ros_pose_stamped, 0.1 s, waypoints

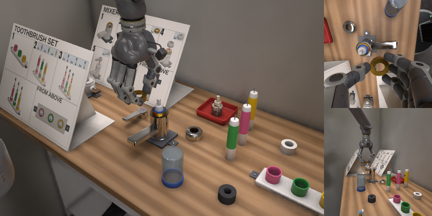R 537 -136 177, 0 0 -100, -91 40 0, 43, tips 0 -30 175, 30 22 176, 0 36 179, -30 22 176. Base. Camera -111 -482 616, 76 33 -56, 38 -93 -2
pose: {position: {x: 0.5373, y: -0.1362, z: 0.1773}, orientation: {x: -0.546, y: 0.838, z: 0.001, w: 0.001}}
gripper: {position: 0.0428}
thumb: {thumb_x: 0.0000, thumb_y: -0.0299, thumb_z: 0.1750}
index: {index_x: 0.0303, index_y: 0.0216, index_z: 0.1764}
middle: {middle_x: 0.0000, middle_y: 0.0362, middle_z: 0.1790}
ring: {ring_x: -0.0303, ring_y: 0.0218, ring_z: 0.1759}
base: {forward: 0.0000, left: 0.0000, turn_left: 0.000}

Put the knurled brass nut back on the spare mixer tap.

pose: {position: {x: 0.5724, y: -0.1759, z: 0.1835}, orientation: {x: -0.545, y: 0.839, z: 0.000, w: 0.000}}
gripper: {position: 0.0287}
thumb: {thumb_x: 0.0000, thumb_y: -0.0188, thumb_z: 0.1720}
index: {index_x: 0.0303, index_y: 0.0223, index_z: 0.1764}
middle: {middle_x: 0.0000, middle_y: 0.0174, middle_z: 0.1749}
ring: {ring_x: -0.0303, ring_y: 0.0221, ring_z: 0.1760}
